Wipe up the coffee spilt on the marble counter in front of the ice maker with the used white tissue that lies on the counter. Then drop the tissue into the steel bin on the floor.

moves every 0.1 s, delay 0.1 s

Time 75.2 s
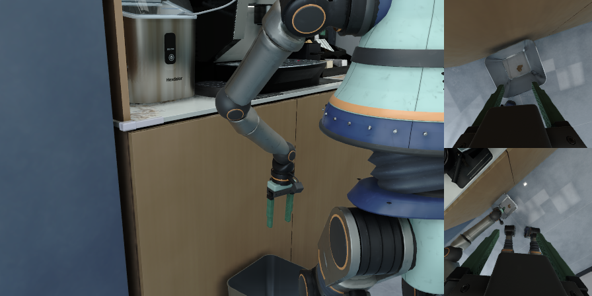C517 R580508550500600500600500498080e647460526 L539650544495600507585500552059e504545499

L500474490
L500473491
L500478493
L500486495
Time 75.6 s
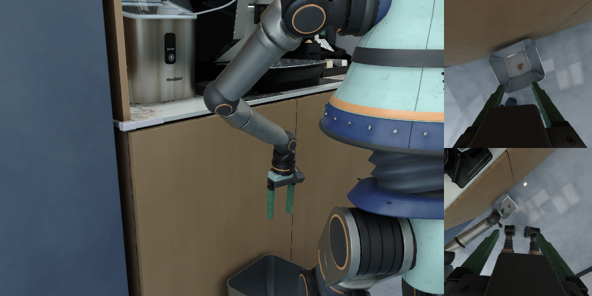C517 R580508550500600500600500498080e647460526 L538640540495600508586500552059e497541497

L500494497
L500499499
hold
hold
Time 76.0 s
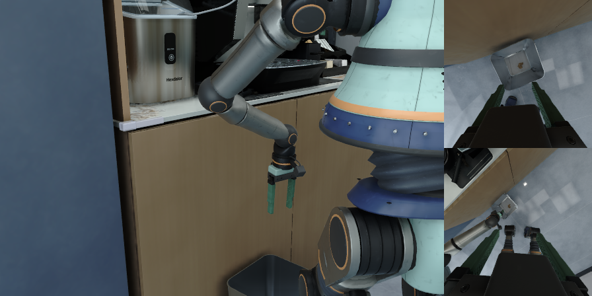C517 R580508550500600500600500498080e647460526 L538636539495600507585500552059e494540496

hold
hold
hold
hold
